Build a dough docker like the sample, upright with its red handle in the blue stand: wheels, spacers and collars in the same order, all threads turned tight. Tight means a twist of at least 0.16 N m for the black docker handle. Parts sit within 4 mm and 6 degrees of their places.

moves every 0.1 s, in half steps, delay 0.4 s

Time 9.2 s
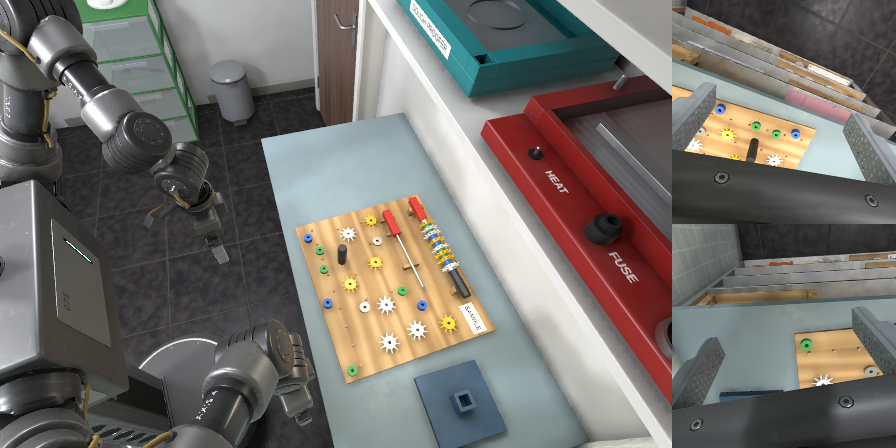C557 R481703280500600500458500591110e465594233 L437677352500600500457500590110e389575388

hold
L489500512
L477500531
L461500552e476502562
L447500569e467504582
L440500577e460510594
L439500579e452512590
L440500577e451522592
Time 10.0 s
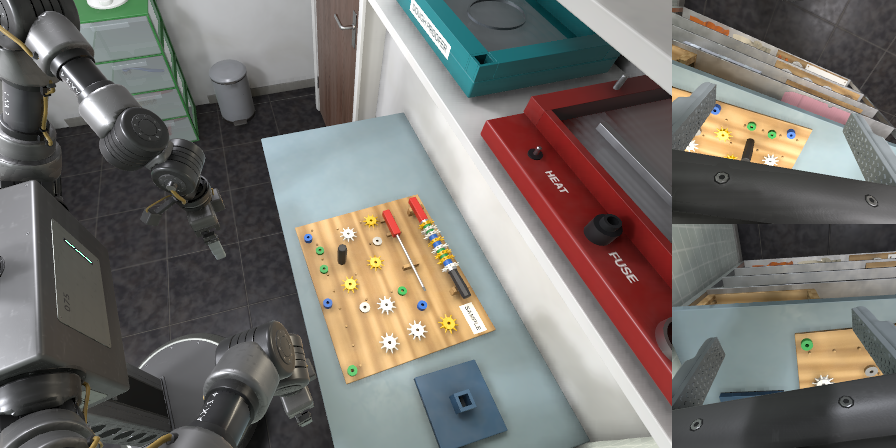C557 R481703280500600500458500591110e465594233 L434677356500600500458500591110e387575390

L441498575e446522587
L445500568e452528581
L455500558e457524563
L470500538
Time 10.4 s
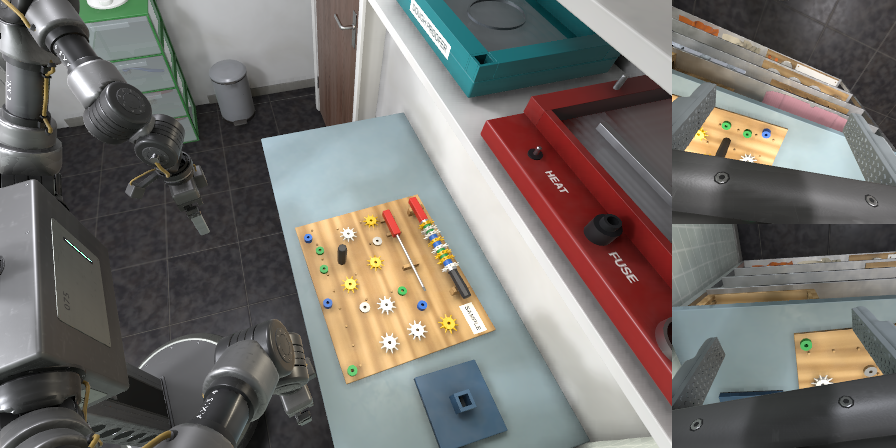C557 R481703280500600500458500591110e465595233 L422677372500600500457501590110e379577408

L487500516
hold
hold
hold
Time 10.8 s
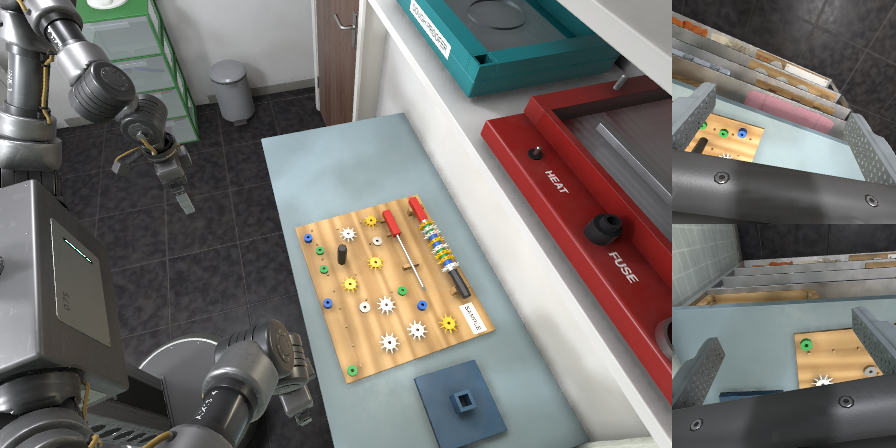C557 R481703280500600500458500591110e465594233 L411677386500600499458501591110e367583427

B500500501
B500500506
B500500516
B500500527
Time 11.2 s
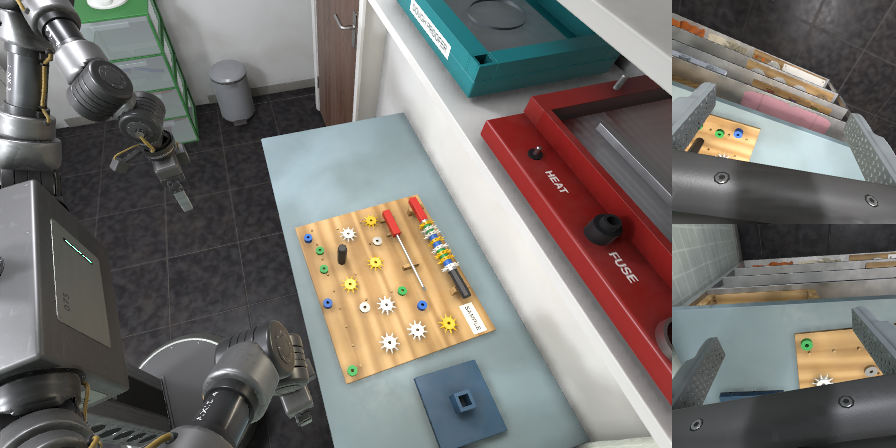C557 R481703280500600500458500591110e465594233 L411677386500600500458500591110e367583427

L499500502 B500500537
R498498504 L498500504 B500500547
B500500555
R498498504 L496500503 B500500562
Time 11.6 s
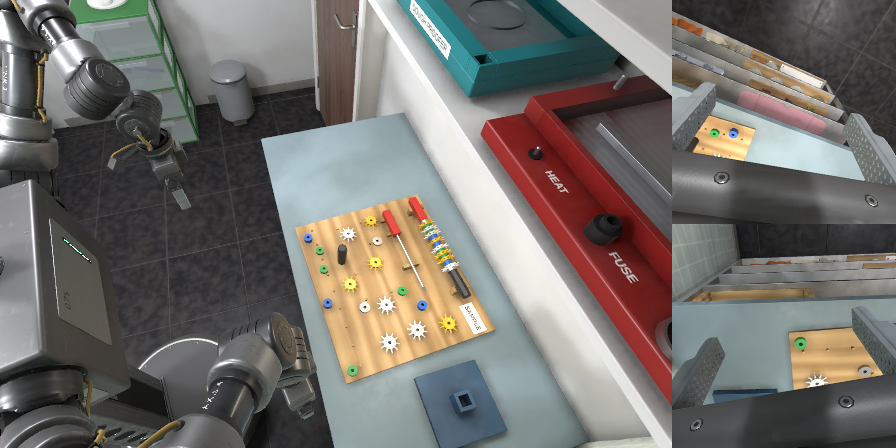C557 R482703285500600500454500589110e468594238 L407677388500600500454500589110e361583428

R499500502 B500500568
R499500502 B500500572
B500500576
B500500578
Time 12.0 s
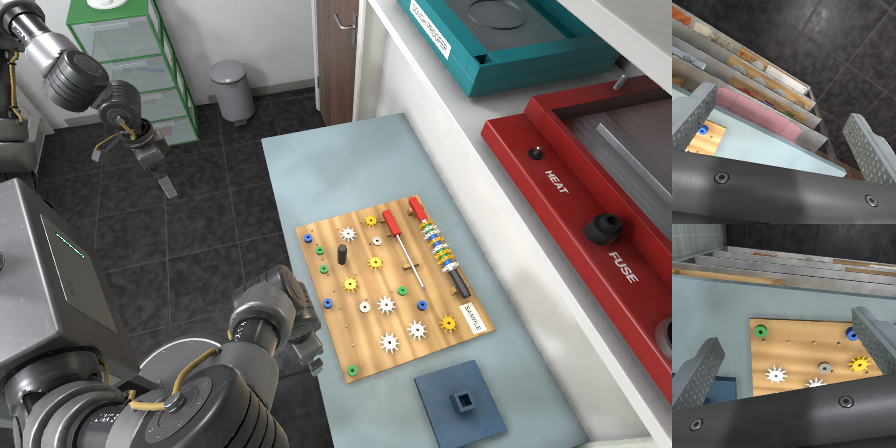C557 R484703304500600500442500581110e475594251 L395677396500600500442500581110e347583428

B500500579
B500500577
B500500574
B500500571
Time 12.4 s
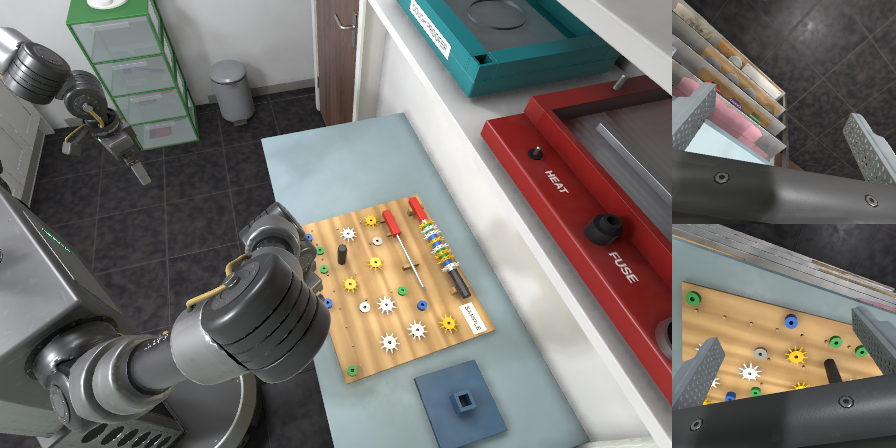C557 R481703334500600500425500566110e484594280 L374677403500600500425500566110e321583424

B500500564
B500500559
B500500550
R501500498 B500500541
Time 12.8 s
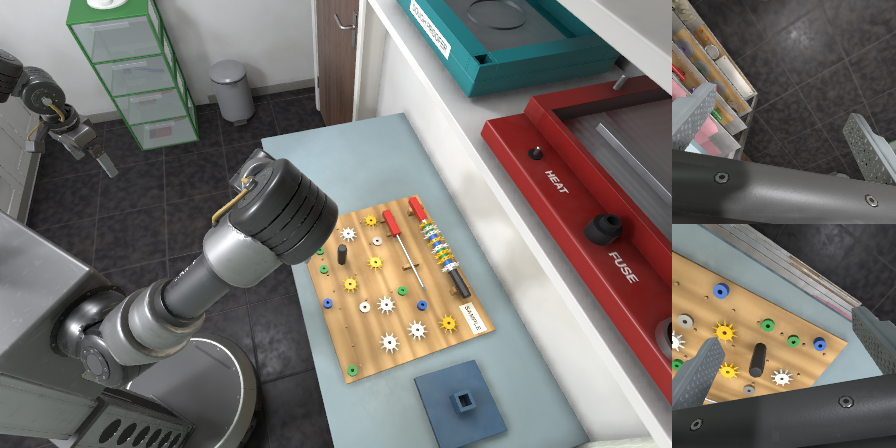C557 R469703366500600500411500545110e486594319 L348677406500600500411500545110e288583410

B500500532
L503498499 B500500521
R504500497 B500500510
B503500503
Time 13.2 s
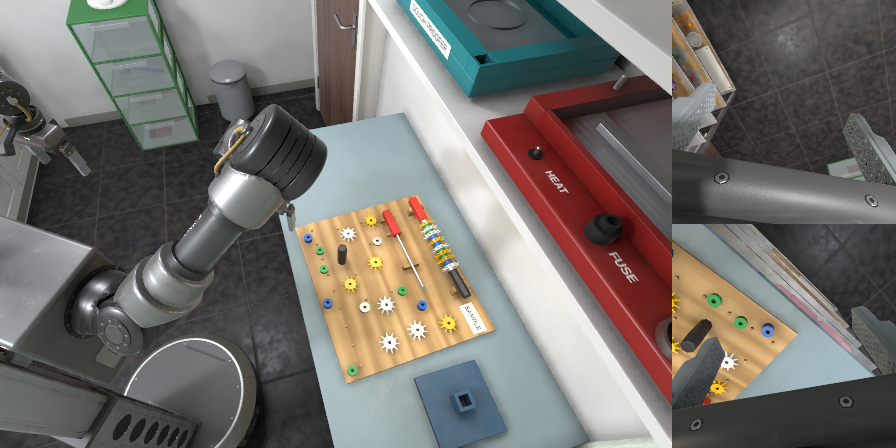C557 R459703382500600500405500531110e483594336 L334677404500600500405500531110e275583401

L503500499 B511500500
B523500499
B534500499
B543500500
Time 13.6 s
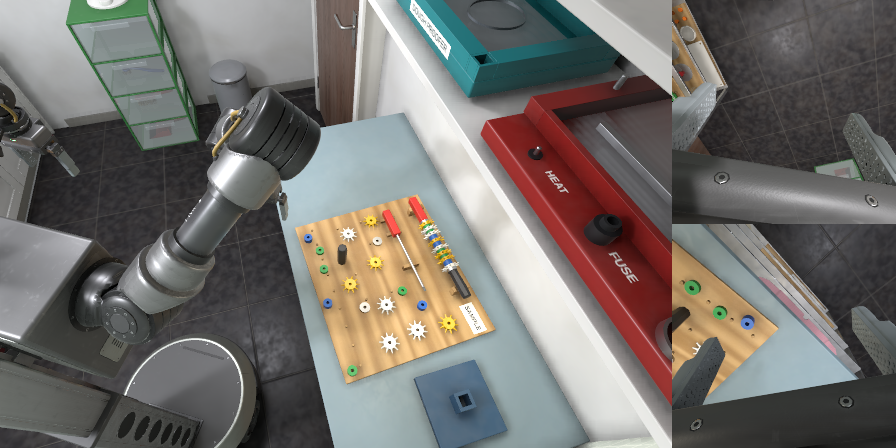C557 R455703388500600500403500526110e481594345 L329676403500600500403500526110e269583396

B551500500
B558500500
B562500500
B565500500
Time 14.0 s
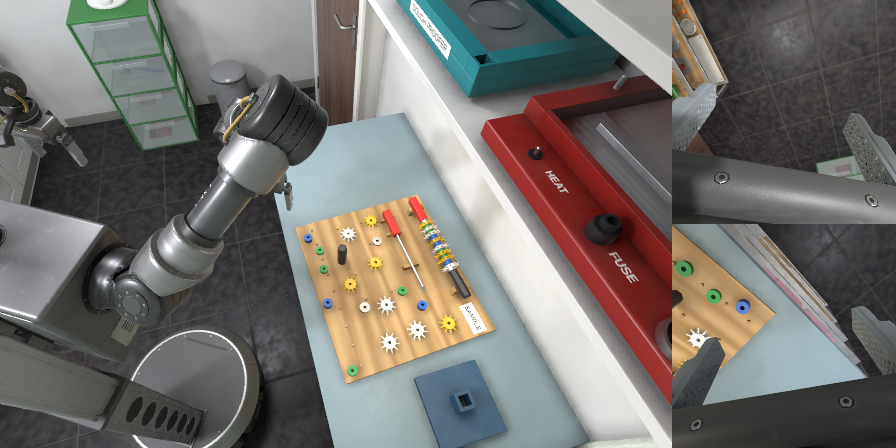C557 R459703401500600500403500526110e484594358 L332676416500600500403500526110e273583409

B565500500
B563500501
B560500501
B554500500
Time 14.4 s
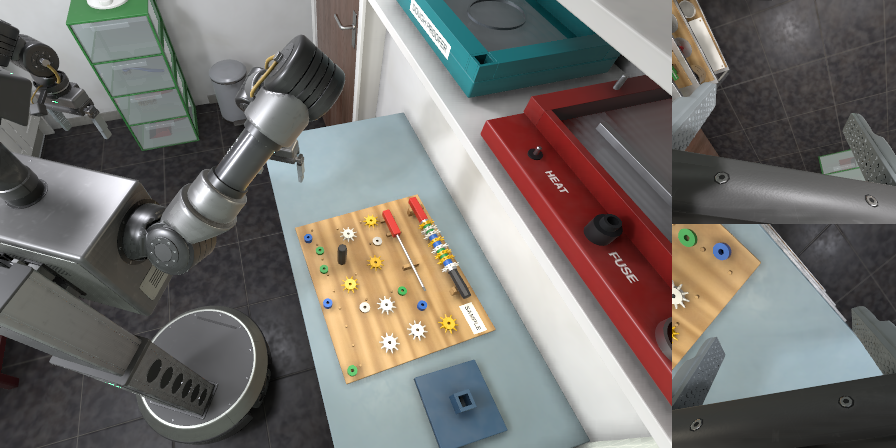C557 R465703424500600500403500526110e490594377 L339676438500600500403500526110e278583428

B546500500
B537500500
B526500500
B515500500
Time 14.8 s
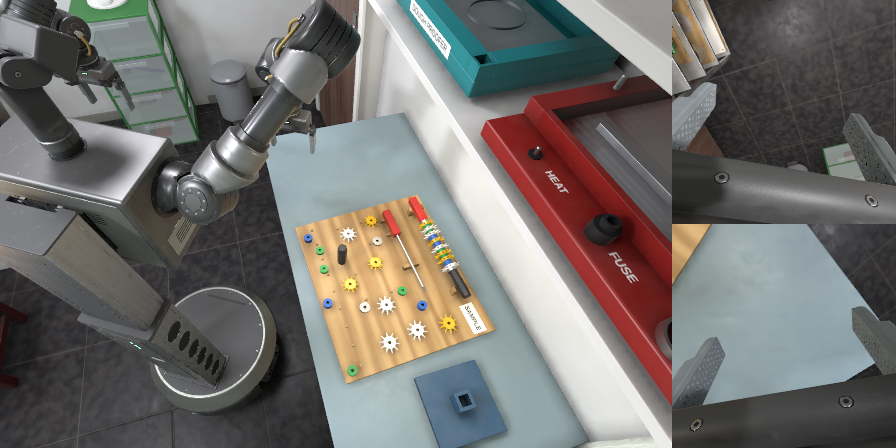C557 R473703453500600500403500526110e498594410 L346677468500600500403500526110e286583460

B505500499
B500500492
B499500480
R502500496 L503500499 B500500467
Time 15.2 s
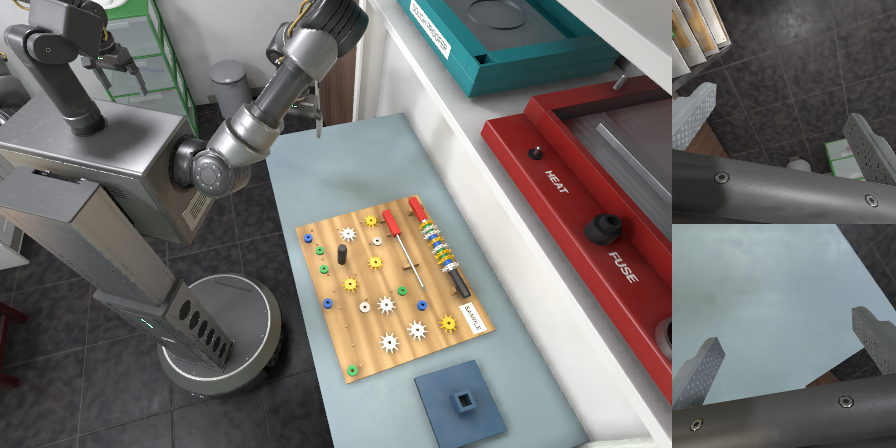C557 R476703466500600499403500526110e501594422 L350677480500600499403500526110e290583472

B500500457
B500500447
B500500439
R500498496 B500500432
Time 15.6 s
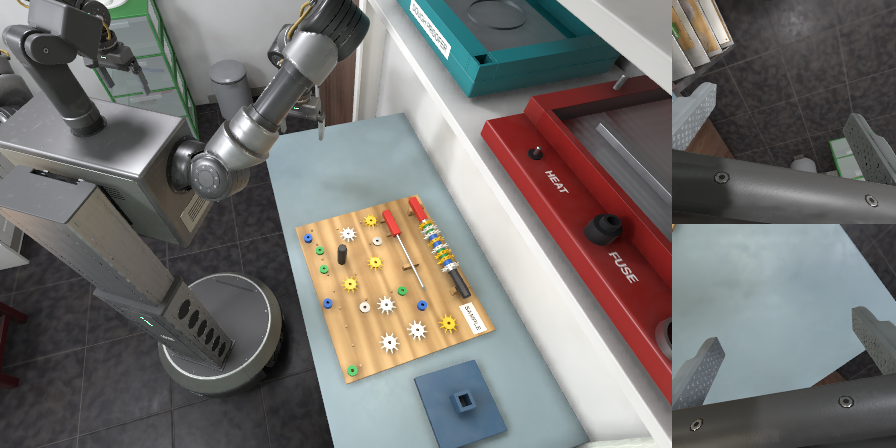C557 R479702460500600500405500530110e502594418 L353676480500600500405500530110e292583474

L499498497 B500500427
B500500425
B500500424
L502500501 B500500424
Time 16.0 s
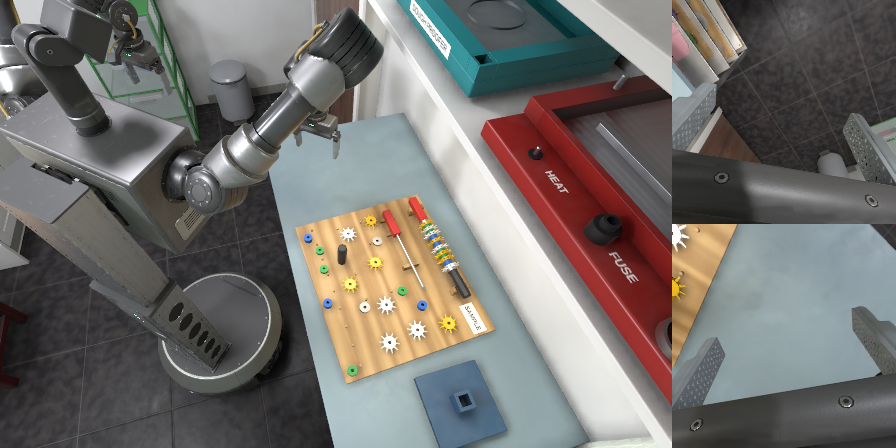C557 R491703442500600500411500545110e506594398 L370677483500600500411500545110e307583486

B500500426
B500500430
B500500437
B500500445
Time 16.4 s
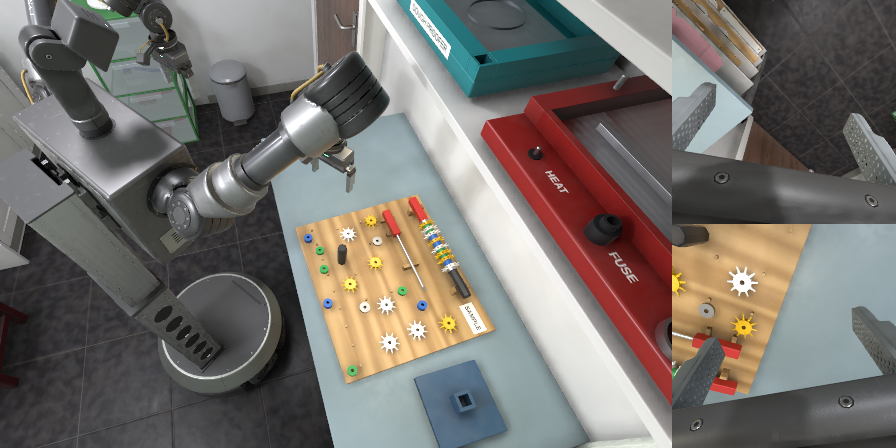C557 R501703413500600500424500565110e506594367 L393677480500600500424500565110e332583498

L497500501 B500500454
B500500463
R499500502 B500500475
B500500487
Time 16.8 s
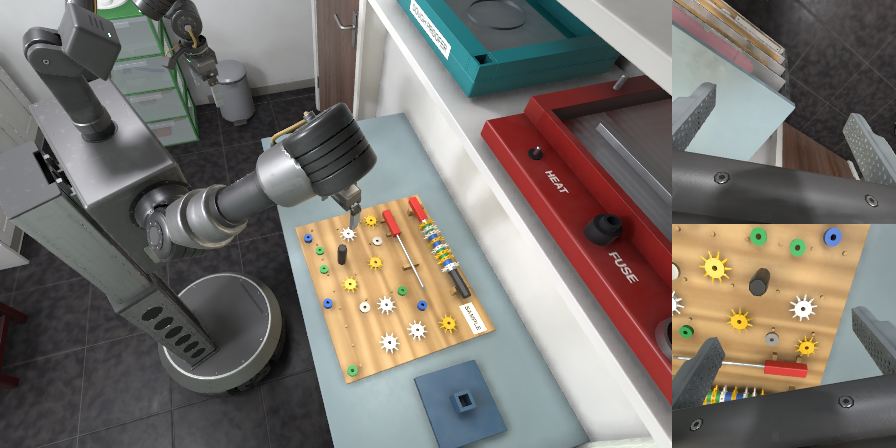C557 R505703383500600500440500580110e498594333 L415676473500600500440500580110e363583504

R500500504 L496500503
hold
hold
hold
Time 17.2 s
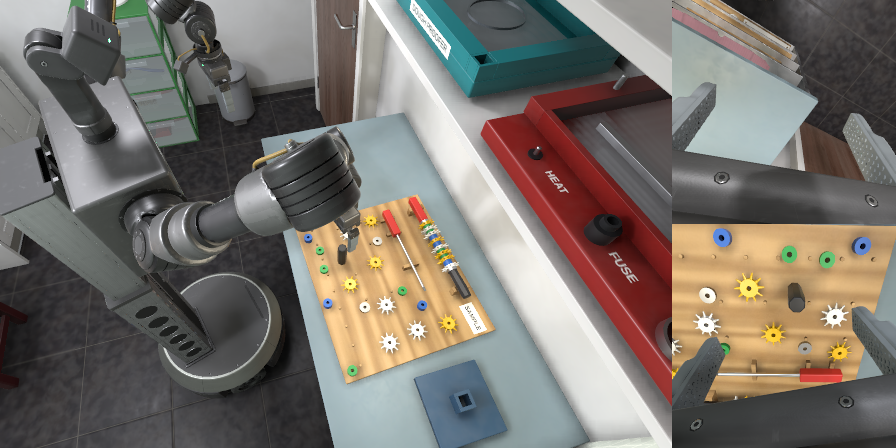C557 R504703372500600500447500585110e493594323 L422676469500600500447500585110e373583505

hold
hold
hold
hold
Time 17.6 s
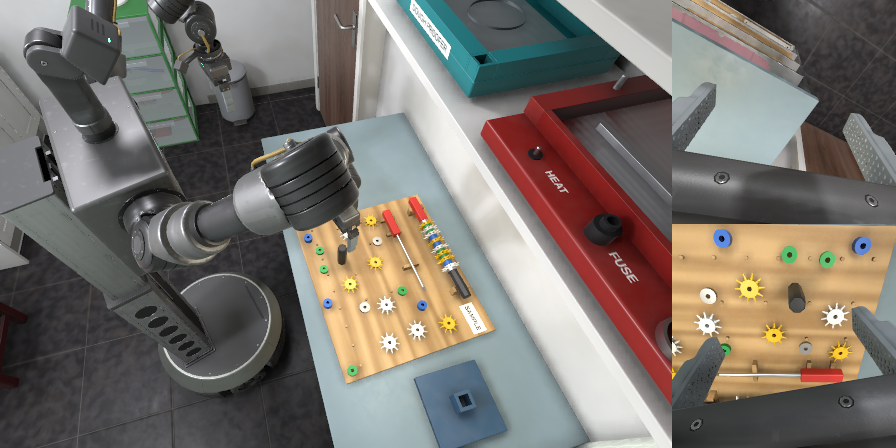C557 R504703373500600500447500585110e493594324 L421676470500600500447500585110e373583505

hold
R504498497
R513492493504500497500
R526484485506498494500
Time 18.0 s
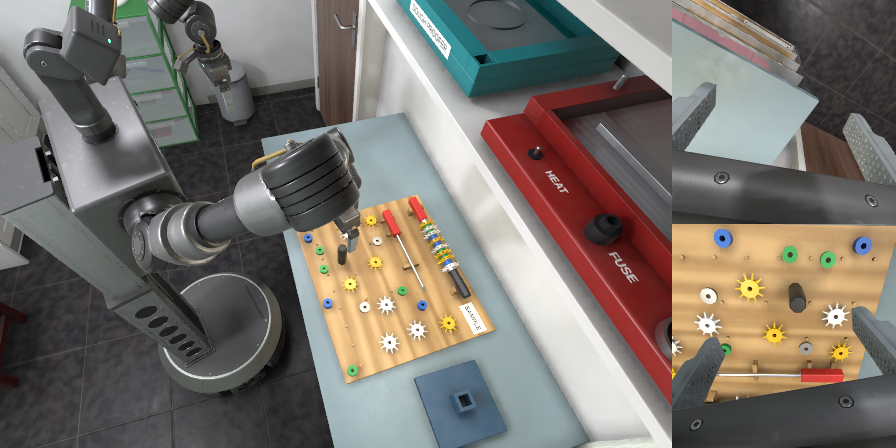C557 R504703373500600500447500585110e493594324 L421676469500600500447500585110e372583505

R540478476510498490500
R552472467512498486500
R561466458513496484500
R568462446514494483500
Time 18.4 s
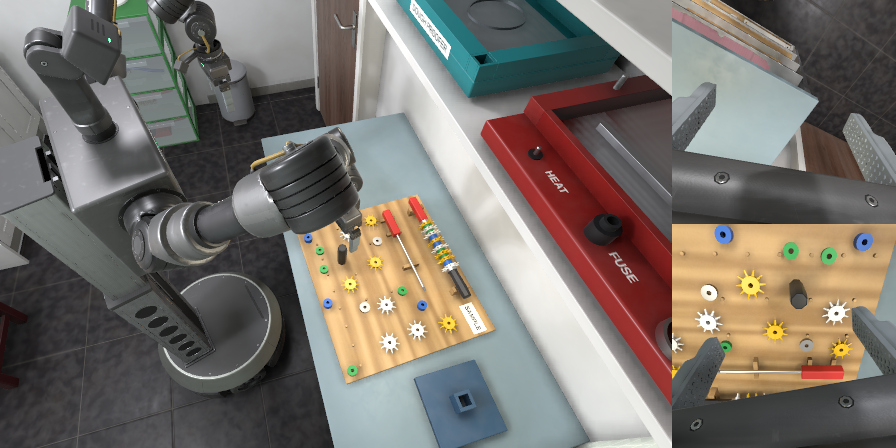C557 R506702372501600501447499585110e493594322 L421677470500600500447500585110e372583505

R571462436516494479500
R570466429517494477500
R568472421517492477500
R562484420515488476500e466574386
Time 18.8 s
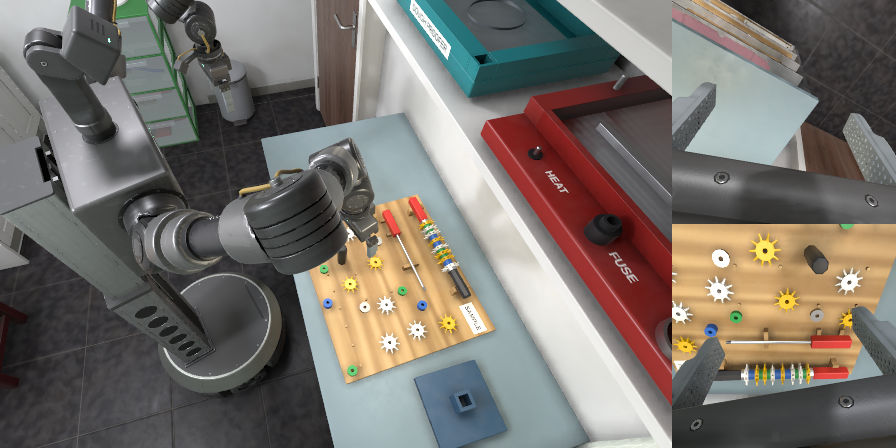C557 R519695363512599512444497583110e488596304 L421676470500600500447500585110e372583505

R555498423515486476500e469592393
R550512432514484478500e475606407
R544526444511482479500e481618422
R536540463509478480500e491626441
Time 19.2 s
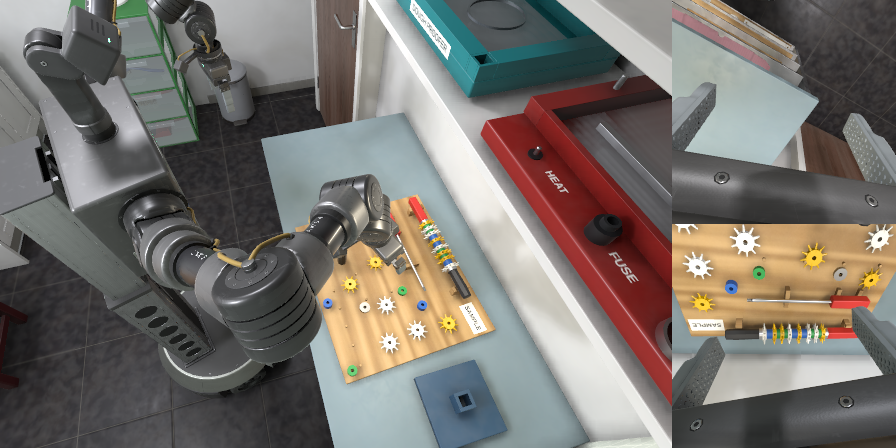C557 R531689349525594523439496579110e482603286 L421676469500600500447500585110e372583505

R533550486509474480500e501632460
R528558511509470480500e510636478
R523560533506466481500e517634498
R518558555504462480500e531628519
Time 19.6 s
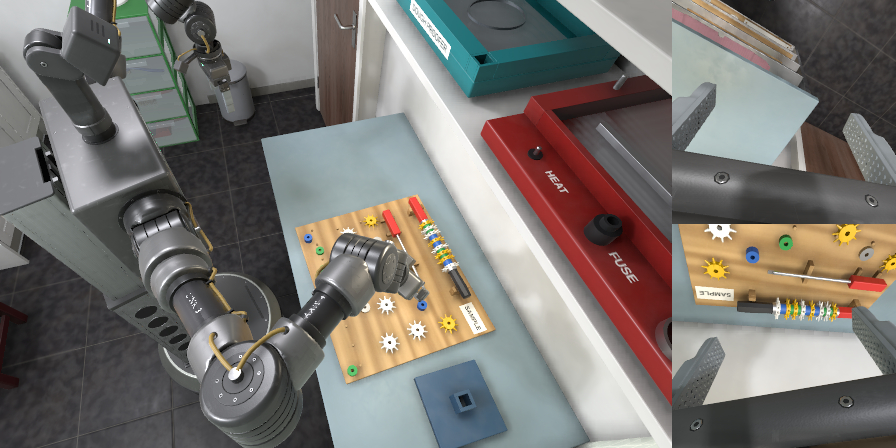C557 R542694335535586538427500569110e476631263 L421676469500600500447500585110e372583505

R516552572503462481500e536616535
R512540588503462481500e541596547
R506532594502462480500
R503524595500462479500
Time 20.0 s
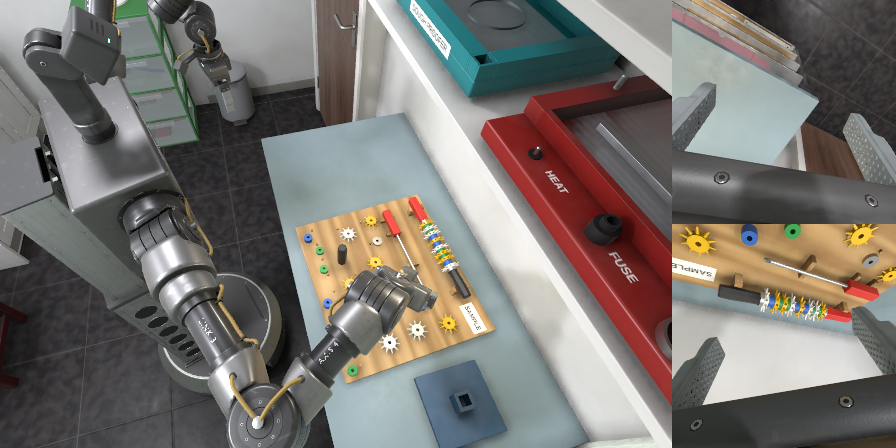C557 R547704339536579549415507552110e478652261 L421676469500600500447500585110e372583505

R501514591500464479500
R497508585501468482500
R495504572500474484500
R495502559500480487500
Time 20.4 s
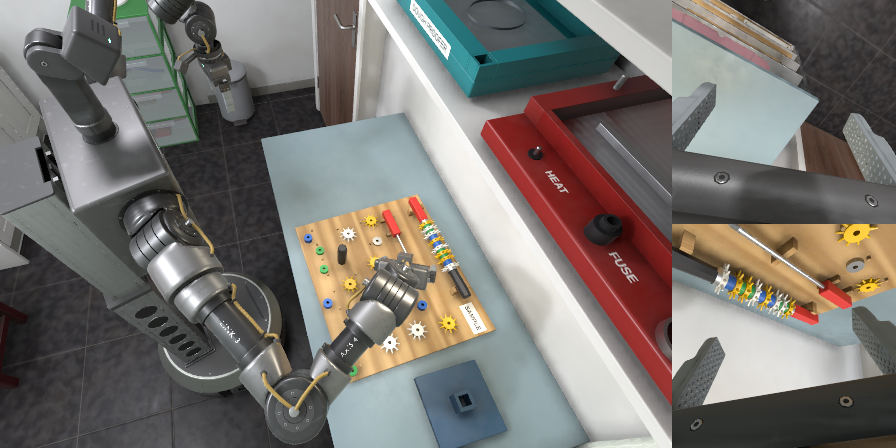C557 R549713359531573561405520524110e489677273 L422676469500600500447500585110e372583505

R496500541500486491500
R497498523500492496500
hold
hold
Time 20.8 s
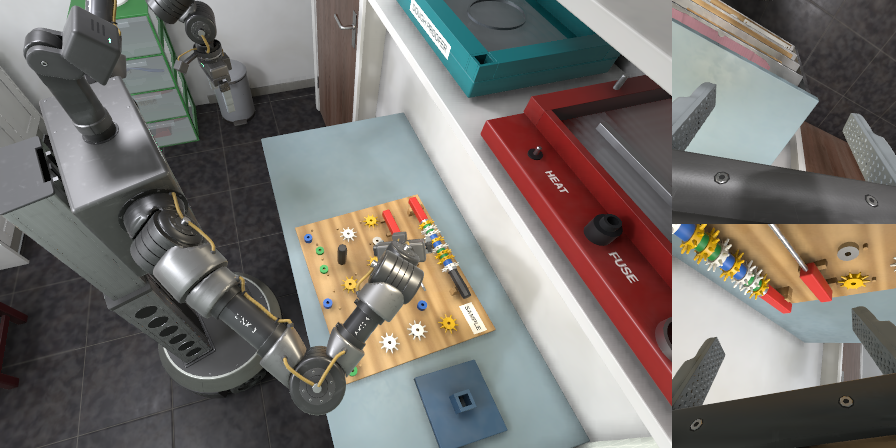C557 R549714375526570567405531504110e495684283 L422676470500600500447500585110e372583505

R500500500500500500500
hold
hold
R503514515494494506460
R504528534488486514460e538494559
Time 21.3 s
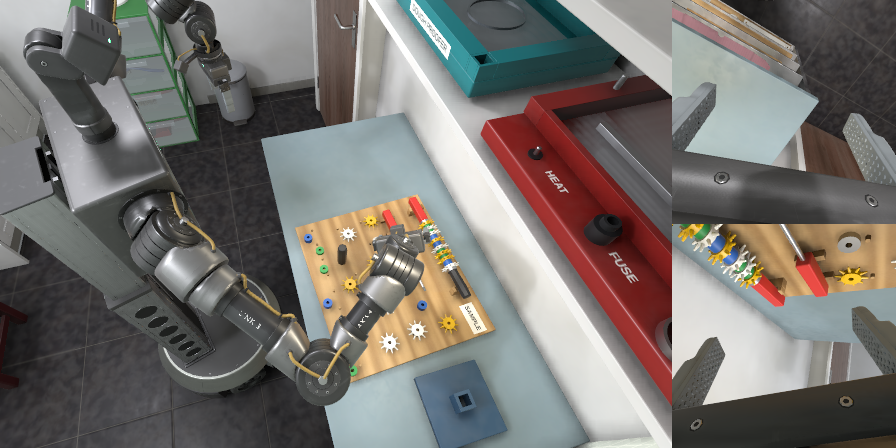C557 R548714378525569568406533501110e496685286 L421676469500600500447500585110e372583505

R507540549484480521460e553482583
R511546556480478524460e558464595
R510548558480478525467e557458608
R509546555480478525500e550452618
R507552547481480522500e538454614
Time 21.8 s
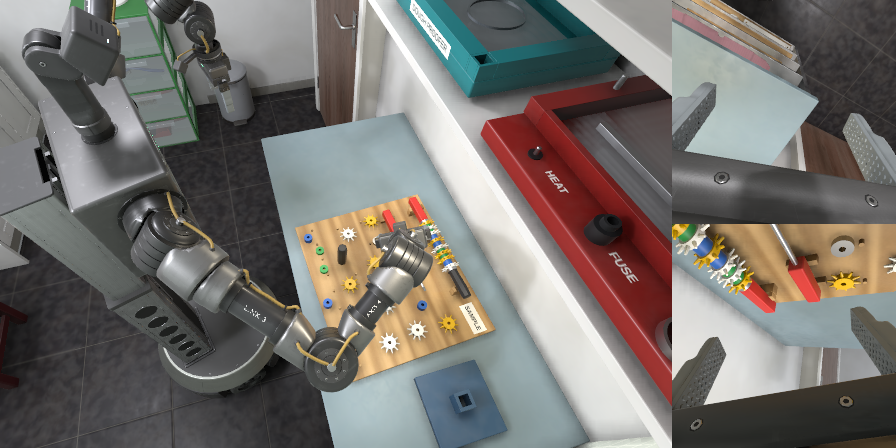C557 R549718382516574565404527493101e500685291 L421676469500600500447500585110e372583505

R505558537485484515500e528464599
R505562521491492509500e511486563
R502558505e503504524
R502536496
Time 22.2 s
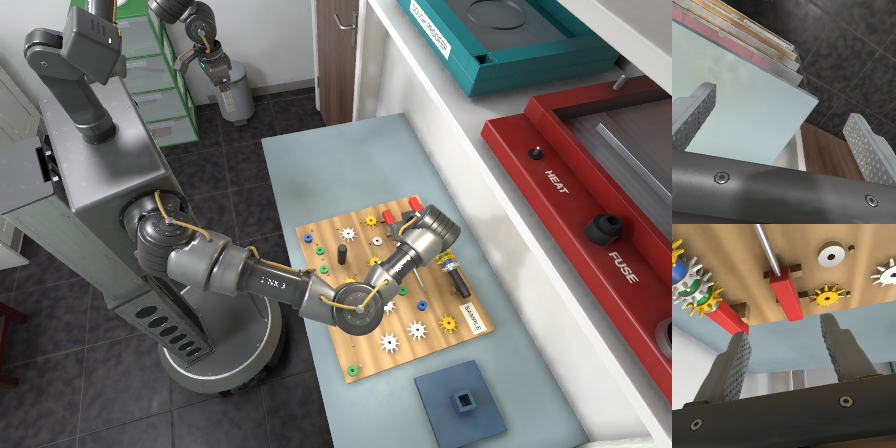C557 R551730395489583554404505473060e513675319 L422676469500600500447500585110e372583505

R500514496
hold
hold
hold
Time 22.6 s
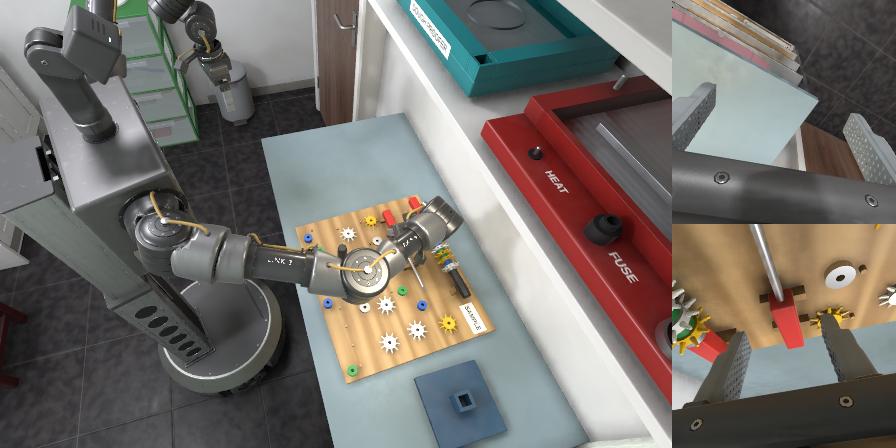C557 R552741398483585550405500469060e515674327 L422677470500600500447500585110e372583505

R497512510500500500482
R492526519e500504509
R489536524500498500500
R492534523
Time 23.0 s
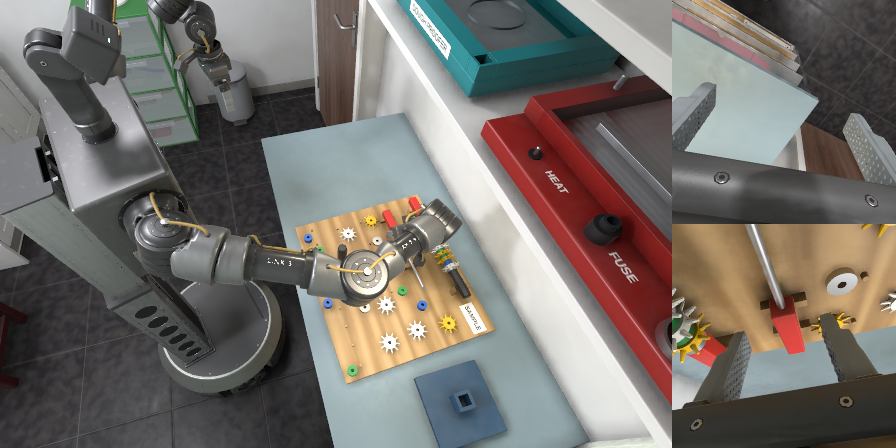C557 R552741398484585550405500469060e515674327 L421677470500600500447500585110e372583505

R492530519
R495522513500500500460
R496512507500500500460
R499504502500500500471
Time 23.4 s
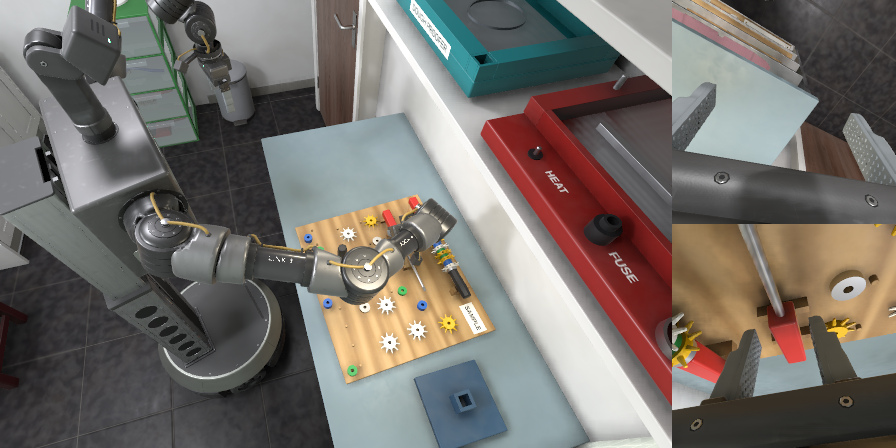C557 R550747402483585550405500468042e514676330 L421676469500600500447500585110e372583505

hold
R501498498
R501480498
R500458496499500497500
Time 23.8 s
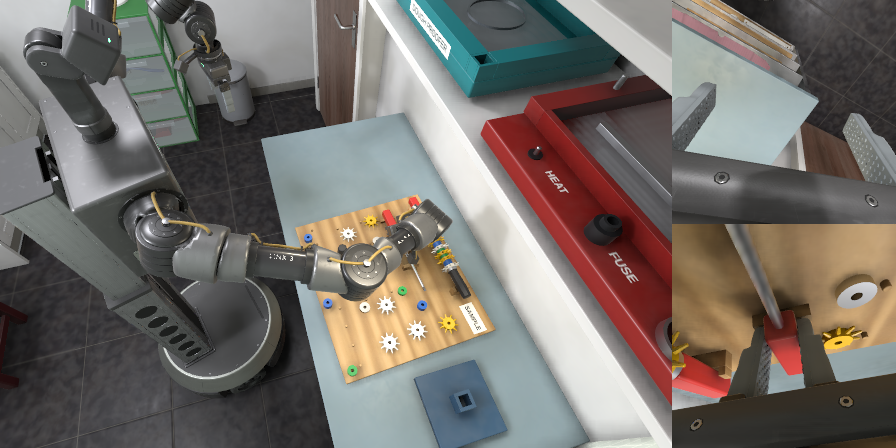C557 R550750404483585550405500468024e514678332 L421676469500600500447500585110e372583505

R502432483498494492500
R506416467494488485500e507436461
R513422439487480477500e505416448
R515440413481474467500e499422434
R520464392477468458500e492440423
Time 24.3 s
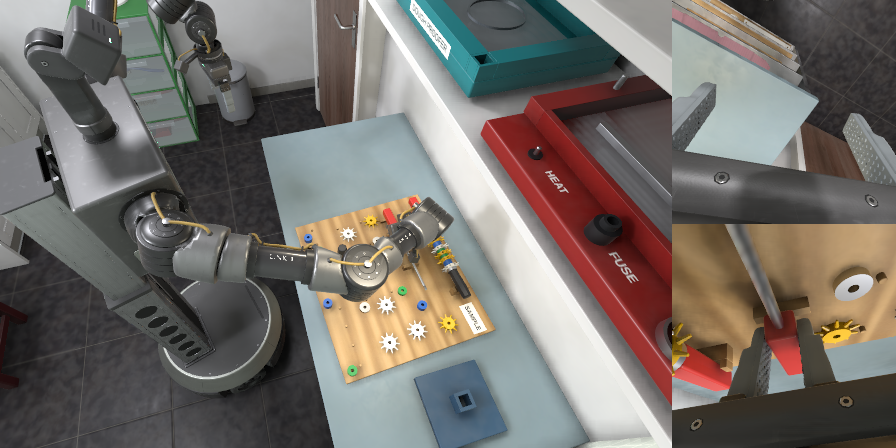C557 R550745403484585550405501468023e515674329 L422677470500600500447500585110e372583505

R521480382476464455500e479458416
R522490380475464454500e475470416
R522492380476464453500e468480408
R522488383476464453500
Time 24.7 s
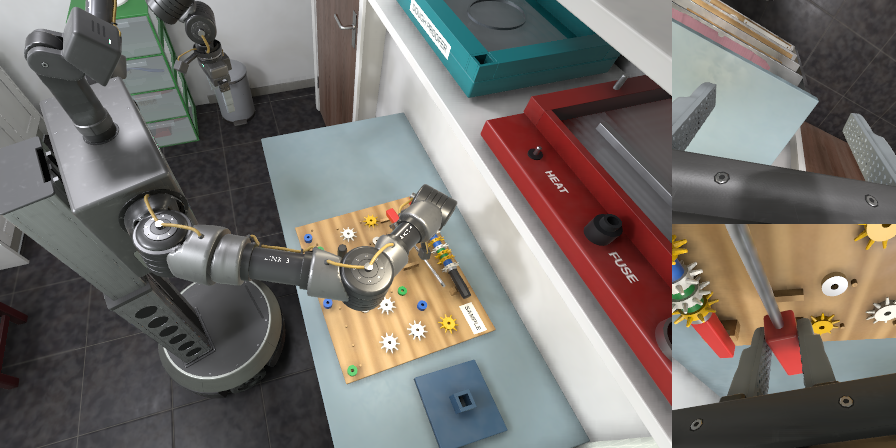C557 R552732392492591541411512456023e515662320 L421677470500600500447500585110e372583505

R522486384476464453500
R522486384474464452500
R522486384475464454500
R523486385475464454500
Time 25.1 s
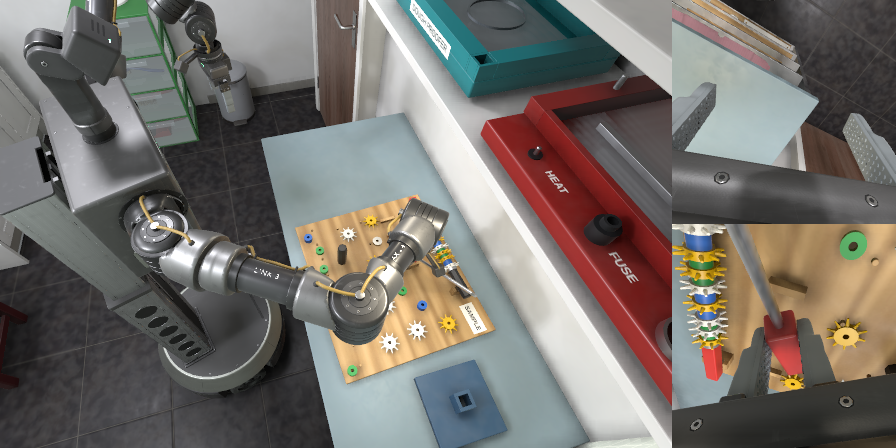C557 R557728364519595524437530429023e508654297 L422677469500600500447500585110e372583505

R523484385476464453500
R523484385476464451500
R521482386476462451500
R520480388476462453500
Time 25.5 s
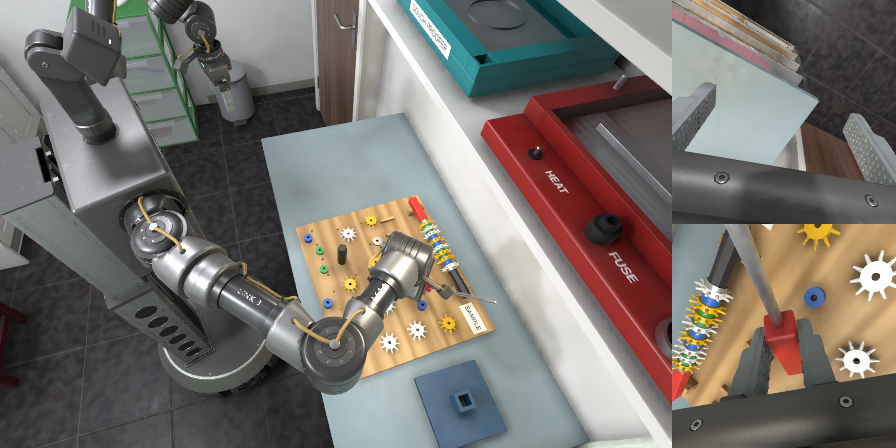C557 R562725340545588515469531410023e496655277 L422676469500600500447500585110e372583505

R520480392476464453500
R517482405480470457500
R512486427484476466500
R508492459490484481500
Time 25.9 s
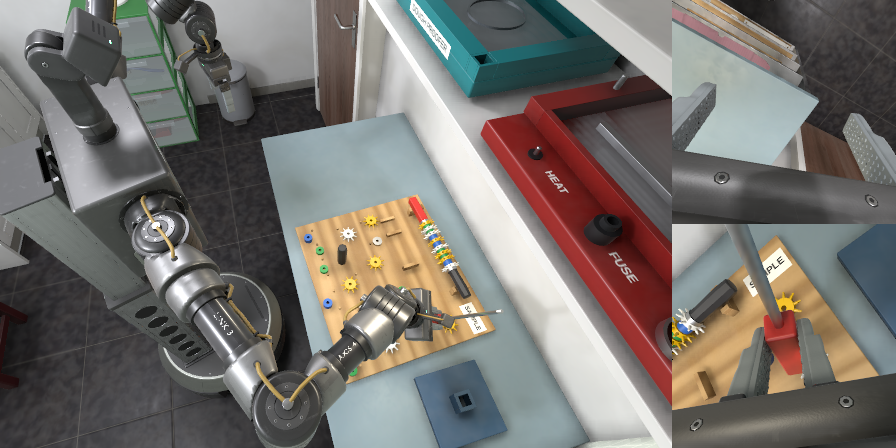C557 R566723319566574515499521402023e480657262 L422676469500600500447500585110e372583505

R502496488
R502498501
hold
hold
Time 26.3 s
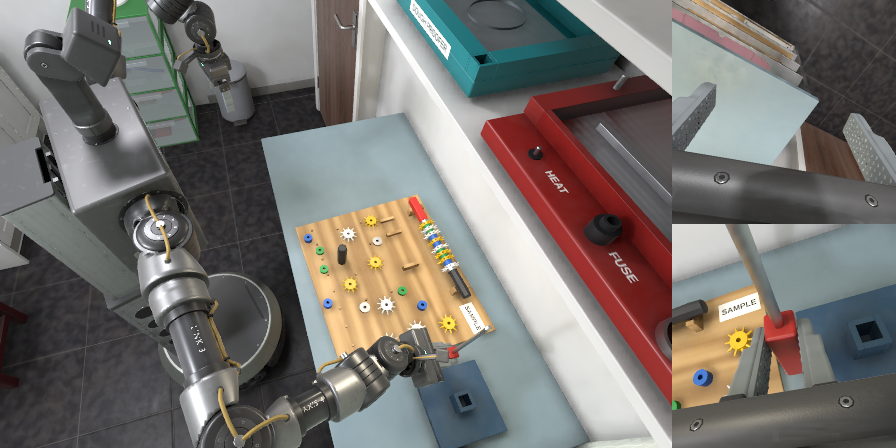C557 R569720299581555521524502403023e464656252 L421676469500600500447500585110e372583505

R509500484
R519500465
R530502448501500498500
R537502440
